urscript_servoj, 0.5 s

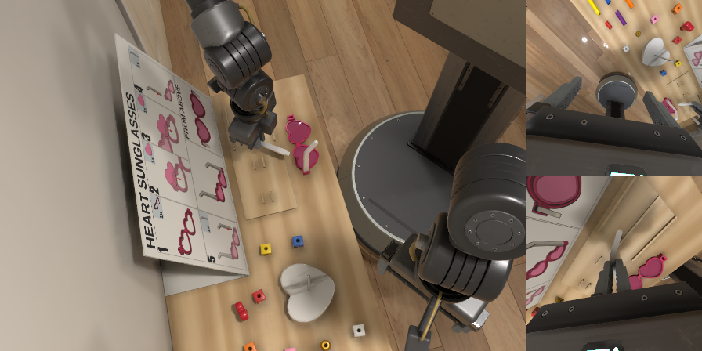R joints 104 37 -123 122 -63 -2 -115, 438 -263 838, 0 1 -100, -96 -27 0, 8. L joints 119 18 -106 91 -84 27 160, 545 158 1049, 0 0 -100, 0 -100 0, 110. Torso joints 680. Base. Camera 744 122 1762, -25 -32 -91, -66 75 -8
servoj([1.8192, 0.6483, -2.1388, 2.1228, -1.1047, -0.0370, -2.0124]) # right
rq_move(237) # right
servoj([2.0715, 0.3173, -1.8429, 1.5857, -1.4608, 0.4725, 2.8001]) # left
rq_move(0) # left
set_torso([0.680])
set_base([0.000, 0.000, 0.0000])

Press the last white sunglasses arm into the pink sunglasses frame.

servoj([1.7033, 0.5245, -2.0870, 2.0568, -1.1021, -0.1010, -1.4291]) # right
rq_move(255) # right
servoj([2.0704, 0.3183, -1.8427, 1.5873, -1.4598, 0.4714, 2.8010]) # left
set_base([0.000, 0.000, -0.0005])
